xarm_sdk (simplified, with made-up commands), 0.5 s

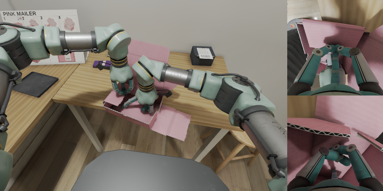R 490 48 801, 0 -5 -100, -89 45 -2, 88, tips 0 29 101, -12 -7 121, -99 54 127. L 515 158 887, 0 0 -100, 93 36 0, 0, tips 0 6 145, 3 -3 146, -7 -2 146. Base. Head 8 48. Camera 104 13 1340, 66 9 -75, 14 -99 0
right.set_servo_cartesian([490.4, 48.3, 801.4, -178.7, -2.6, -117.1])
right.set_gripper_position(526)
right.move_thumb(0.0, 29.2, 101.2)
right.move_index(-12.0, -7.4, 121.0)
right.move_middle(-98.7, 54.0, 126.8)
left.set_servo_cartesian([515.2, 157.9, 887.3, 179.8, 0.1, 110.9])
left.set_gripper_position(0)
left.move_thumb(0.0, 6.0, 145.5)
left.move_index(3.2, -3.4, 145.8)
left.move_middle(-6.6, -2.0, 146.4)
base.move(0.0, 0.0, 0.0)
head.move(8.0, 48.1)

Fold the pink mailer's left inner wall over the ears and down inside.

right.set_servo_cartesian([490.6, 48.2, 800.6, -178.7, -2.7, -117.1])
right.set_gripper_position(534)
right.move_thumb(0.0, 28.7, 102.3)
right.move_index(-13.4, -7.4, 119.3)
right.move_middle(-96.6, 60.8, 125.9)
left.set_servo_cartesian([515.6, 158.1, 867.3, 179.9, 0.1, 110.9])
left.set_gripper_position(217)
left.move_thumb(0.0, -18.2, 129.0)
left.move_index(-26.8, 16.1, 117.9)
left.move_middle(25.7, 14.4, 118.4)
base.move(-0.1, -0.1, 0.0)
